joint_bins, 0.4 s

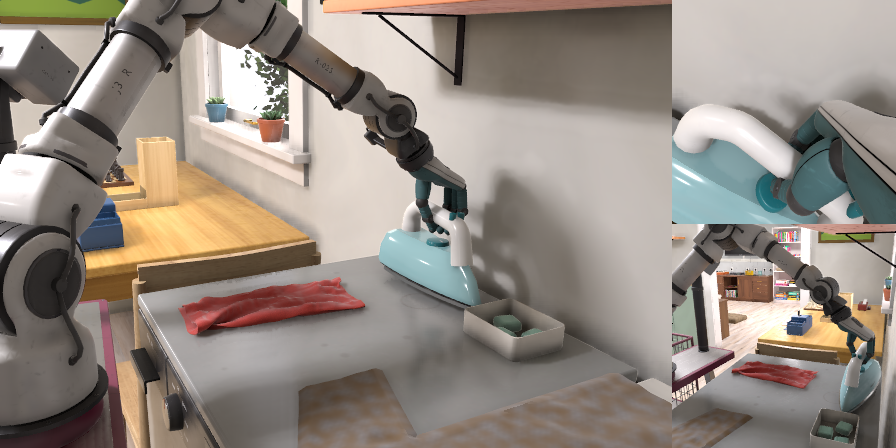R joints -45 38 -36 93 30 20 -6, 940 126 968, 0 0 -100, 100 5 0, 0, tips 16 41 122, 20 56 124, 5 49 123, -13 53 121. Camera 358 -849 1288, 35 89 -27, 93 -37 1

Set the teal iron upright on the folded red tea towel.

135 98 144 142 120 133 100 0 127 128 128 128 128 128 128 128 128 128 127 127
